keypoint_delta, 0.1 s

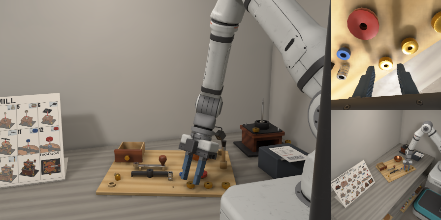R 62 445 875, -27 93 -26, 69 0 -72, 37. Base. Camera 488, -1 26 97, 100 3 0

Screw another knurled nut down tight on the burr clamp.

R500511500500500500500501500 B500500500
